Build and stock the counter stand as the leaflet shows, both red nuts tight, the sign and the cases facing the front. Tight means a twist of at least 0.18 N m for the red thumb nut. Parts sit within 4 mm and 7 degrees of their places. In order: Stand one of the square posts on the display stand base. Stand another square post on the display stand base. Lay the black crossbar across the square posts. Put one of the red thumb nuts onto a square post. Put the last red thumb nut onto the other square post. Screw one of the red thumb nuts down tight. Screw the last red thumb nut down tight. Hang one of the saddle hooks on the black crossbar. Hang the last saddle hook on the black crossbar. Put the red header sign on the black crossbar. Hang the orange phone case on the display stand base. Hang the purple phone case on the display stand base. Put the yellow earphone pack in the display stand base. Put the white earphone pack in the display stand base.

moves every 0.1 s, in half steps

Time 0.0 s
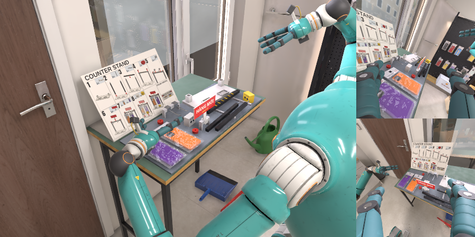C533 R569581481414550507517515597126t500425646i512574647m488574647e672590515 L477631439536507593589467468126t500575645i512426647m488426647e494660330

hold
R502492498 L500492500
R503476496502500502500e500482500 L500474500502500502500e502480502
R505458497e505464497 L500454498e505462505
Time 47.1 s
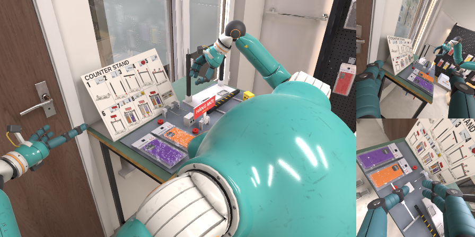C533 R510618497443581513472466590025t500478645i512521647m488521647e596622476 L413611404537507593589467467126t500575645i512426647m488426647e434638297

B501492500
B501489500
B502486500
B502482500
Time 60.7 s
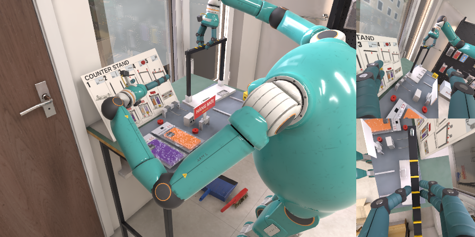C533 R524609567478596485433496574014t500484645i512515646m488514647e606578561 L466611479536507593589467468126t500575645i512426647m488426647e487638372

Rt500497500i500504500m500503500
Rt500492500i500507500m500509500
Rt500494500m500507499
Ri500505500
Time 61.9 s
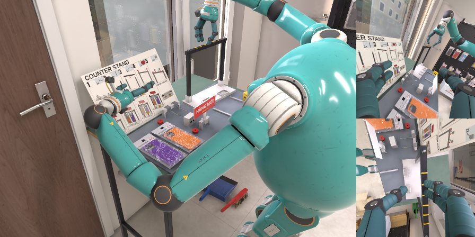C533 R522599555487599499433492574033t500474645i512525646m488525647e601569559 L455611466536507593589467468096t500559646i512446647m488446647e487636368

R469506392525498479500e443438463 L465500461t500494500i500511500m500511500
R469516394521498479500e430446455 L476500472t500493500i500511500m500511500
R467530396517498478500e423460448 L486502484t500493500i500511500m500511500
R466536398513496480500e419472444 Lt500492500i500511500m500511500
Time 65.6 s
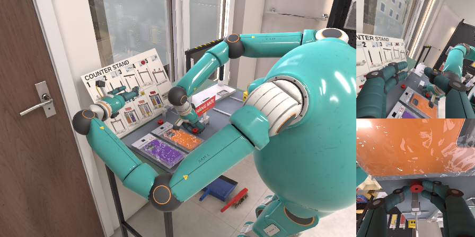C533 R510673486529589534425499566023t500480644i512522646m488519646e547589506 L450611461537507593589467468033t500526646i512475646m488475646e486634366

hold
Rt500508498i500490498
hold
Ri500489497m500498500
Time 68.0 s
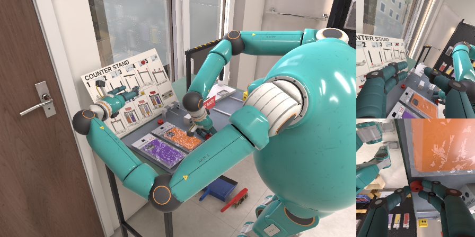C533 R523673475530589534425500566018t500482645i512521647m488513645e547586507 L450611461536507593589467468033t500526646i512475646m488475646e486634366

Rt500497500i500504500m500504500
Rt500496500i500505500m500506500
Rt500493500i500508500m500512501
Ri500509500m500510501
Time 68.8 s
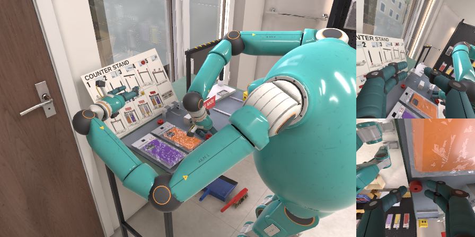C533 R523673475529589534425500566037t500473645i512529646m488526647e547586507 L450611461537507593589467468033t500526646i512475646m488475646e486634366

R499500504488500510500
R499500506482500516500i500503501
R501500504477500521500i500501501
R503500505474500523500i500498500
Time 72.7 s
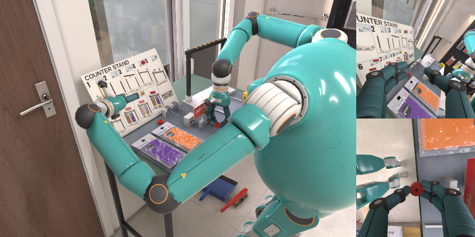C533 R535660480498599486428508569018t500482645i512518646m488516646e576578547 L449619461528530591591463484033t500526646i512475646m488475646e484627361

R566440562467510501500e640476577 L494534501465490501500
R563444566469512504500e650482564 L494536501465488503500
R560450571471514504500e657488547 L494536501465488503500
R553454578475518506500e654488526 L494534501465488501500
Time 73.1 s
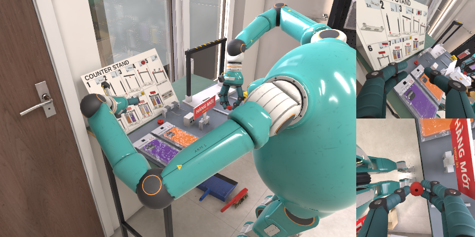C533 R547648492493594467433521572018t500482645i512518646m488516646e608574561 L447626461521550584592462499033t500526646i512475646m488475646e481620358

R541466591481522507500e646486511 L492534501465488501500
R534480598487524508500e630490499 L494538501465488501500
R528480601494528513500e621484485 L494534501465490503500
R528478599498530516500 L494536501465490503500
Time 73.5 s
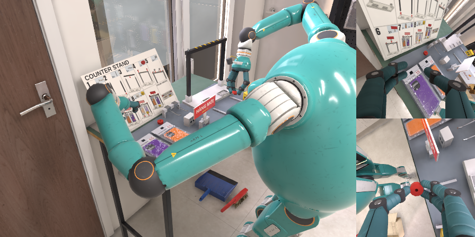C533 R556641514478588458447525581018t500482645i512518646m488516646e638570561 L445636461513573567592466519033t500526646i512475646m488475646e477613361

R533470592503530519500 L492534501465488503500
R538468586506530517500 L494538501465488501500
R541460581507530519500 L494536501465488501500
R544458575507530519500 L492536503465488503500
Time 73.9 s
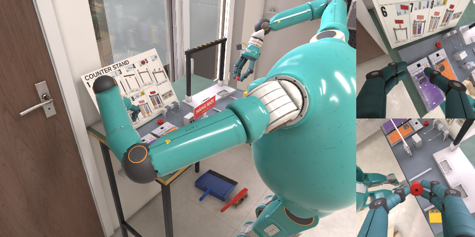C533 R563633534457584468464516592018t500482645i512518646m488516646e661564552 L444644460507588547590474535033t500526646i512475646m488475646e473608368

R546456571509530520500 L492536503465488503500
R544456571509528520500 L493536503465488501500
R541458565510526518500 L493538503465488501500
R536462558508524515500e550488447 L492538503465490503500
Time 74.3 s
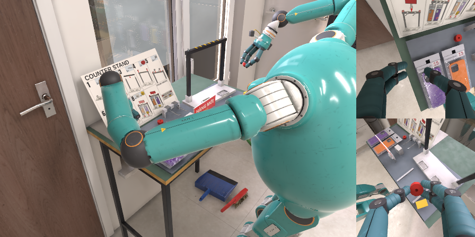C533 R572624549440578485483505598018t500482645i512518646m488516646e677558538 L442652460503597524587486548033t500526646i512475646m488475646e470607379

R528472544506518513500 L492534503467490503500
R518482529505512509500 L493530503473490502500
R510490516501506504500 L495522503480492501500
Ri500490497m500494499 L498516500486496502500
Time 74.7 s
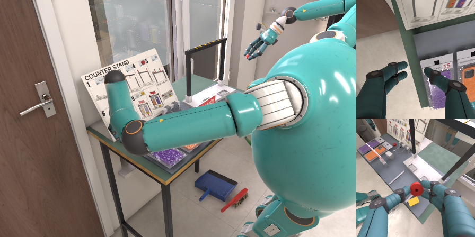C533 R577619557433574494492501600018t500482645i512518646m488516646e682557532 L441658461501600503583498556033t500526646i512475646m488475646e469607390

L498506500492498501500
L500502500
hold
hold
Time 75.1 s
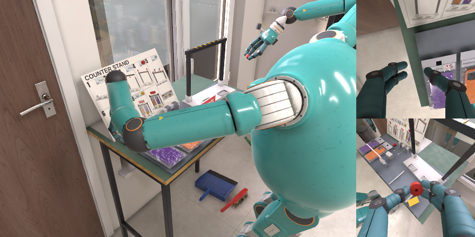C533 R577619557433574494492501600018t500482645i512518646m488516647e682557532 L441659460500600500583500556033t500526646i512475646m488475646e469607392

hold
B500497500
B501492500
B502487500
B503482500
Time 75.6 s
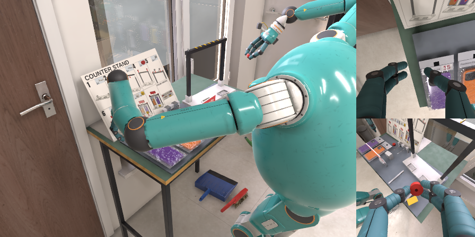C533 R578619559434574494492501600018t500482645i512518646m488516647e684557534 L442659463500600500583500556033t500526646i512475646m488475646e471607394

B503477499
B503473499
B504470500
B504467500
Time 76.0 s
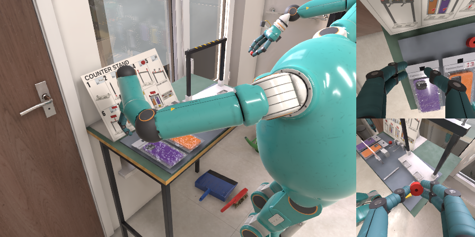C533 R585619569433574494492501600018t500482645i512518646m488516647e690557544 L448659472500600500583500556033t500526646i512475646m488475646e477607404

B504465499
B504464499
B505464500
B505464500
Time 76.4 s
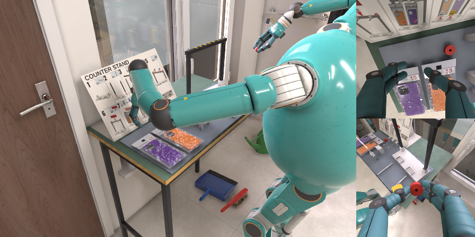C533 R594619582433574494493501600018t500482645i512518646m488516647e699557556 L457659486500600500583500556033t500526646i512475646m488475646e486607417

B505466499
B504468499
B503471500
B503474500
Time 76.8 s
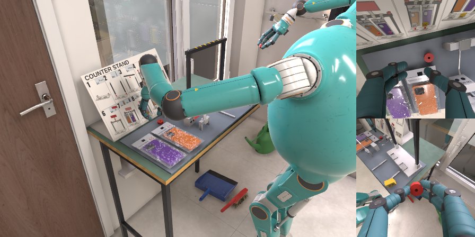C533 R602619594433574494493501600018t500482645i512518646m488516647e707557568 L465659498500600500583500556033t500526646i512475646m488475646e493607429

B503478500
B502483499
B502489500
B501494500
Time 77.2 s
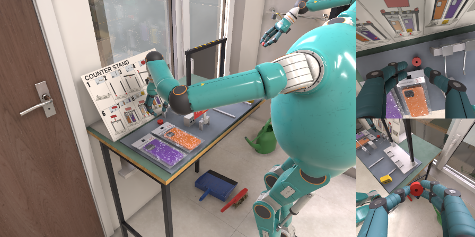C533 R606619601433574494493501600018t500482645i512518646m488516647e712557575 L470659505500600500583500556033t500526646i512475646m488475646e498607436

hold
R498500498
hold
hold
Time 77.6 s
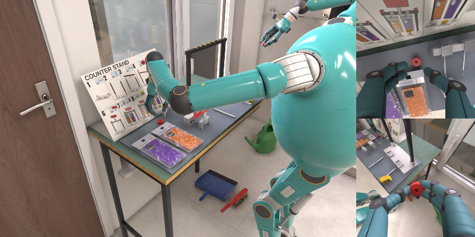C533 R606619601433574494493501600018t500482645i512518646m488516647e712557575 L470659505500600500583500556033t500526646i512475646m488475646e498607436

hold
L504524501
L508548501
L506556501
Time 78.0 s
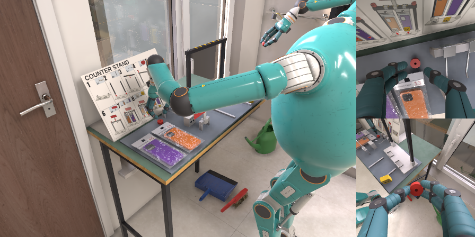C533 R606619601433574494493501600018t500482645i512518646m488516647e712557575 L471665505500600500583500556033t500526646i512475646m488475646e499610436

L502548502500498502500
L500540500
L502530500500500500500
L500516500
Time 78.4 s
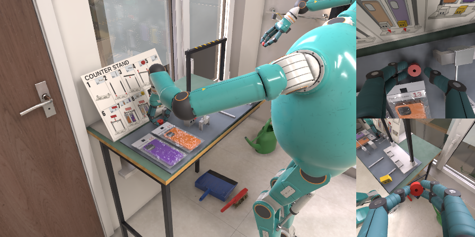C533 R606619601433574494493501600018t500482645i512518646m488516647e712557575 L471673505500600499582500557033t500526646i512475646m488475646e500613437

hold
hold
Lt500496500i500504500m500504500
Lt500492500i500507500m500507500
Lt500495498i500503499m500503499
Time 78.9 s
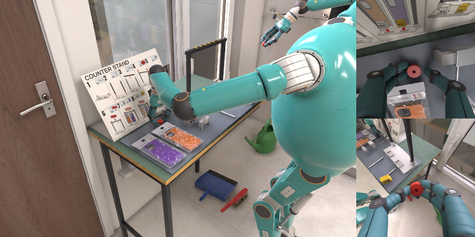C533 R607619601433574494493501600018t500482645i512518646m488516647e712557575 L471674506500600500583500556030t500525646i512478647m488478647e500613437

Lt500490497i500506498m500506498
Lt500488496i500508498m500508498
hold
hold
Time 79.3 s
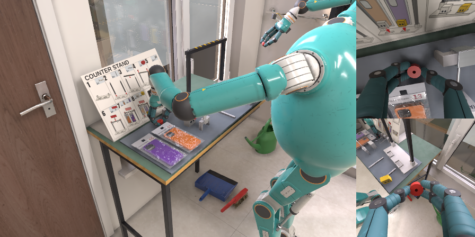C533 R606619601433574494493501600018t500482645i512518646m488516647e712557575 L471674505500600499583500556018t500517644i512481646m488482646e500613437

Li500508498m500506498
Lm500507498
hold
Lt500492498
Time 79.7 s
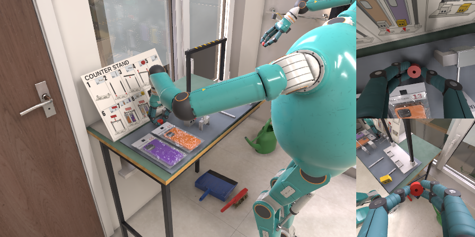C533 R606619601433574494493501600018t500482645i512518646m488516647e712557575 L471674505500600499583501556018t500517644i512482646m488483646e500613437

R498498500 L502498500
R486492498503494494500 L502478500
R470484498506488489500 L504454503
R454476495509482483500 L518434513500496500500
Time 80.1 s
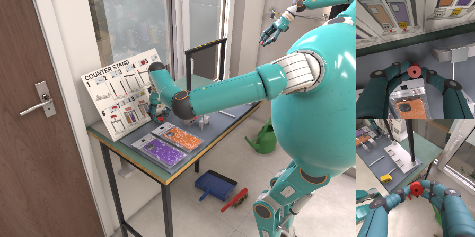C533 R603617600437577493488500599018t500482645i512518646m488516647e709558579 L471669505500600500583501556018t500517645i512482646m488483646e499611436

R440470493511476479500 L539424524502492498500
R434468492511474477500 L550416530503488496500
R434466492511474477500 L554414530503488496500
R434466492513474478500 L558414533502490498500e491456523
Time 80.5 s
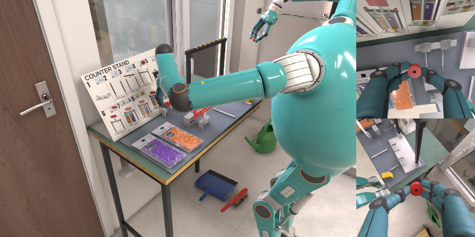C533 R592612599450586489472496596018t500482645i512518646m488516647e692561593 L480654511501600501579499562018t500517645i512482646m488483646e498606439

R434466492514474476500 L558414535500490498500e488434525
R435466490514474476500 L558414535500492498500e490422529
R435468490511474477500 L557416537500494498500e495424534
R435468490511474477500 L555416538500494498500e500420540
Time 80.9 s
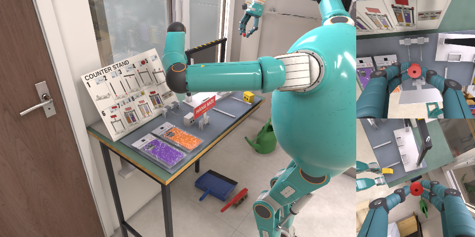C533 R576604597471595490450494586018t500482645i512518646m488516647e667562603 L494632519501600502574498567018t500517645i512482646m488483646e496590445

R435468490511474477500 L554416542498494498500e506420545
R433468490513474478500e380476493 L545414549498494500500e512418554
R435470490513474478500e384472481 L537414554498494500500e522420560
R439474491511474477500 L528414561498492500500e531422565
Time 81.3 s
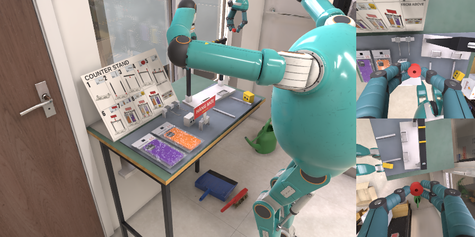C533 R564598595487599494435496576018t500482645i512518646m488516647e641557602 L503616528501600501571498570018t500517645i512482646m488483646e498572456

R445484492511478481500 L521416566498492502500e538422570
R465506493508486487500 L513424567498492502500e544434573
R486524498 L509434562498492502500e547442565
R498518502502498500500 L508468544e532462541
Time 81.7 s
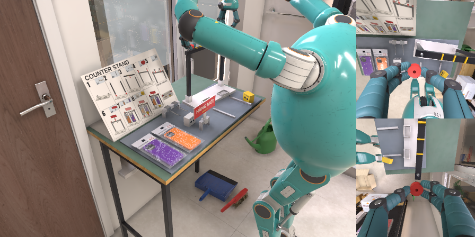C533 R554597594500600499425501566018t500482645i512518646m488516647e627556597 L507597543500600499566500575018t500517645i512482646m488483646e508557472

L503510521
L497520504502498500500
hold
R500500498
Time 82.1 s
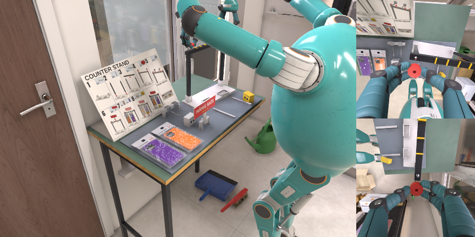C533 R554598594500600500424500565018t500482645i512518646m488516647e627557598 L507599546500600499565500576018t500517645i512482646m488483646e509557473

hold
hold
hold
hold
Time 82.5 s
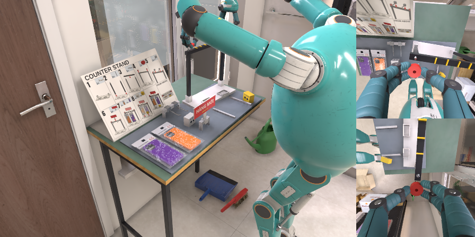C533 R555599594500600499424500566018t500482645i512518646m488516647e628557598 L508599546500600500565500576018t500517645i512482646m488483646e509557473

hold
hold
R498500500 L498502502
R494502497 L495502505
R491502495 L493502507
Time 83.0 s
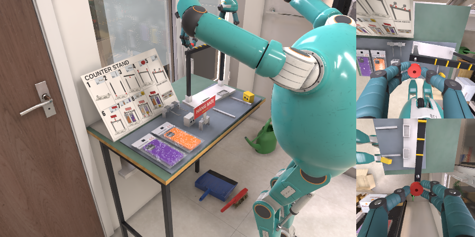C533 R554599594500600499424500566018t500482645i512518646m488516647e627557598 L507599547500600500565500576018t500517645i512482646m488483646e509557474

R491504493 L491500507
R491504493 L491500507
R491504493 L493500507
R491502495 L493500507
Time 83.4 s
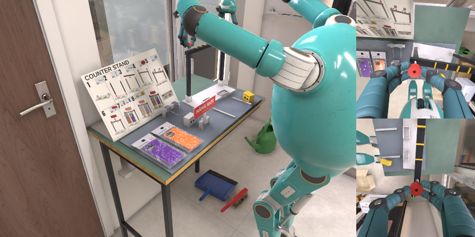C533 R552600592500600499424500566018t500482645i512518646m488516647e625557597 L505599548500600500565500576018t500517645i512482646m488483646e510557475

R491502495 L493500507
R491502495 L493502507t500491497m500505499
R493506495 L495504505
R498508498 L498508502
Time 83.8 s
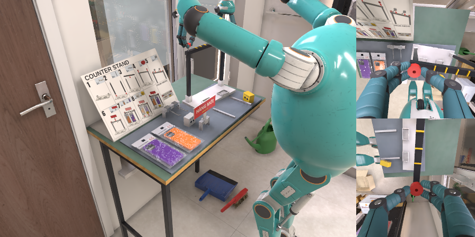C533 R550600591500600500425500566018t500482645i512518646m488516647e623557597 L504599549500600499565500576018t500517645i512482646m488483646e510558477

R500510500 L500510500
R500510500 L500510500
R500512500 L500510500
R502512500 L500510500
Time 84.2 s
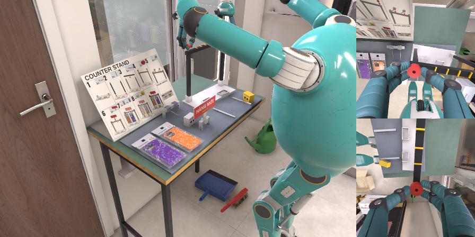C533 R550603591500600500424500566018t500482645i512518646m488516647e623558597 L504601549500600500565500576017t500517645i512482646m488483646e510559477

R500496500 L500500500
hold
hold
hold
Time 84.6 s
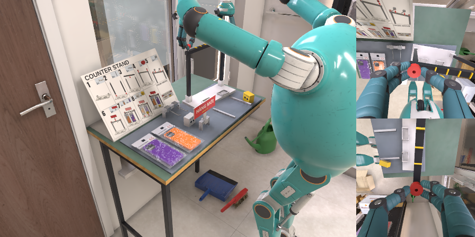C533 R550602591500600500424500566018t500482645i512518646m488516647e623558597 L504601549500600500565500576017t500517645i512482646m488483646e510559477

hold
L500500500
L500496500
L500492500
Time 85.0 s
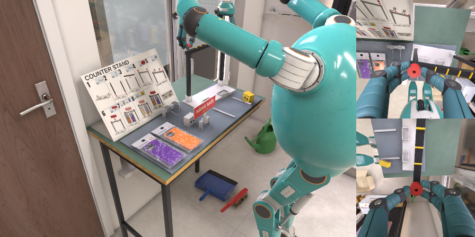C533 R550602591500600500424500566018t500482645i512518646m488516647e623558597 L504601549500600499565500576018t500517645i512482646m488483646e510558477

L500490500
hold
hold
hold
R500502500 L500502500502500500500
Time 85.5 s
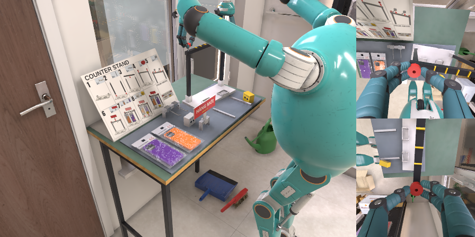C533 R550602591500600500424500566018t500482645i512518646m488516647e623558597 L504599549500600500565500576018t500517645i512482646m488483646e510558477

R500506500 L502502498
R502508500 L502502498502498500500
R502510500 L500506500
R500508500 L500510500
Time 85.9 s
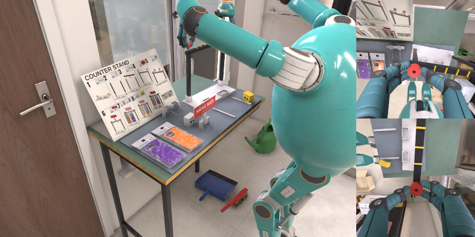C533 R550603591500600500424500566018t500482645i512518646m488516647e624559597 L504600549500600501564499576018t500517645i512482646m488483646e510558476

R500500500 L500500500
hold
hold
hold
hold
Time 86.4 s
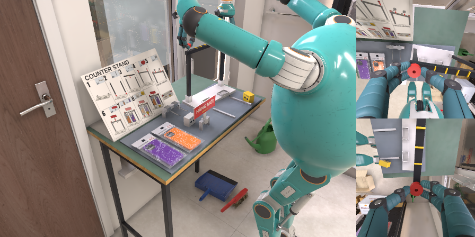C533 R550603591500600500424500566018t500482645i512518646m488516647e624559597 L504600549500600501564499576018t500517645i512482646m488483646e510558476

hold
Rt500510496m500496498
L500502500
L500508500500502500500
L500512500
L498512500m500507498
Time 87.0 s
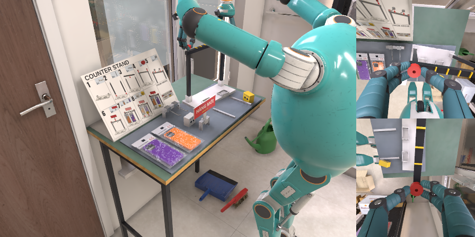C533 R550603591500600500424500566018t500482645i512518646m488517646e624559597 L504602549500600501565499576018t500517645i512482646m488483646e509559476

L498508500
L500504500
hold
hold
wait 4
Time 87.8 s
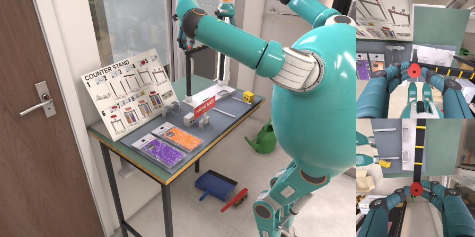C533 R550603591500600500424500566018t500482645i512518646m488517646e624559597 L504603549500600501565500576018t500517645i512482646m488483646e509559476

R500500500500546500500 L502500500500518500500
R498500500500590500500t500511496i500489496m500495499 L502500500500536500500
R498500500500608500500 L500500500500544500500
R498500498500608500500 L500502500500544500500
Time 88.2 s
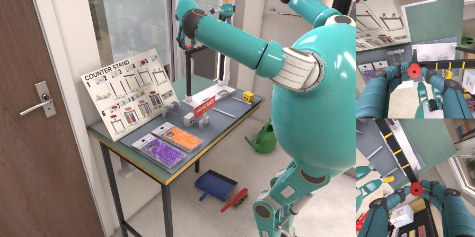C533 R550603591499600500478500598018t500482645i512518646m488517647e624558597 L504603549500600501582500557018t500517645i512482646m488483646e509560476

R498500500500608500500e501484494 L500502500500544500500
R498500500500608500500 L500500500500544500500
R498500500498610500500 L500500500500544500500
R498500502498608500500 L500500500500542500500
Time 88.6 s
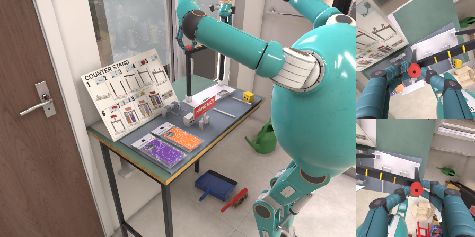C533 R550603591500600499556501583018t500482645i512518646m488517647e624555596 L504603549500600501596500527018t500517645i512482646m488483646e509561476

R498500502500608500500 L500500498500542500500
R498500500500608500500 L500500498500544502500t500490496i500508498
R500500502500610500500e503482494 L500500500502544502500
R500500502500608500500 L500500500500542500500
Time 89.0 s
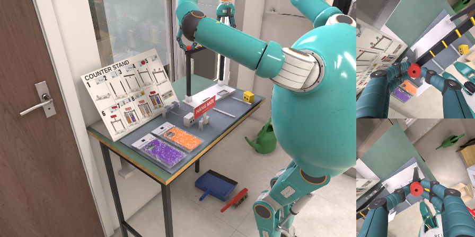C533 R550603591500600500597500526018t500482645i512518646m488517647e624553595 L504603549499600501600501498017t500517645i512482646m488483646e509561476

R500500502500610500500 L500500500500544500500
R500500502500610500500 L500500500500544500500
R500500502500608500500 L500500500500542500500
R500500502500608500500e501484492 L500500498500544500500
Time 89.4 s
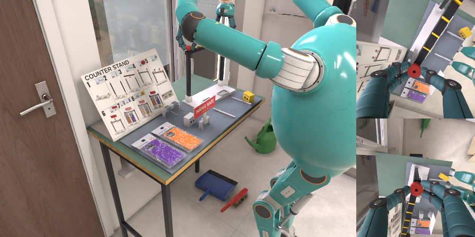C533 R550603592500600500585500447018t500482645i512518646m488517647e624550594 L504603549499600501594501466017t500517645i512482646m488483646e508562476

R502500502500610500500 L500500498500544500500
R502500500500610500500 L498500500500542500500
R502500500500608500500 L500502500500544500500
R502500500500608500500 L500500500500544500500
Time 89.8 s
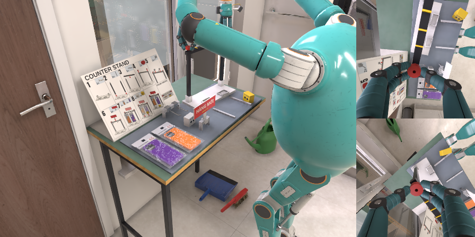C533 R550603592500600500510500400018t500482645i512518646m488517647e625547593 L504603549500600501575501434017t500517645i512482646m488483646e508563476

R502500500498610500500e501480490 L498500500500544500500
R502500500498608500500t500508497i500492497m500496499 L500500500500542500500t500493497i500506498m500505498
R502500498500608500500t500503499i500497499m500499500 L500500500500542500500t500498499i500502499m500502499
R500500498500602500500t500499500i500501500m500501500 L500500500500540500500t500501500i500499500m500499500
